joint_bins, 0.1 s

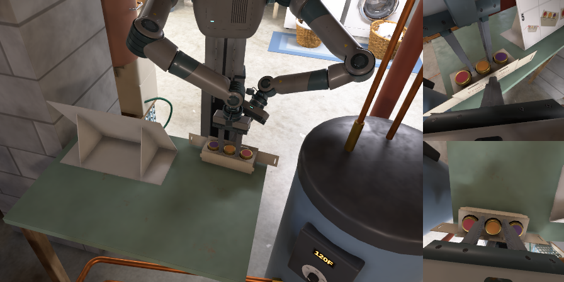R joints 87 8 -116 90 -94 63 102, 565 27 73, 0 0 -100, -31 -95 0, 53. L joints 67 37 -120 127 -5 -56 -93, 491 46 59, 55 -49 -68, -67 -75 0, 0. Torso joints 910. Base. Camera 1497 -34 951, -75 -1 -67, -4 100 3

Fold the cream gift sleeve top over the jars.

128 128 128 128 128 128 128 106 128 128 128 128 128 128 128 1 128 128 128 128
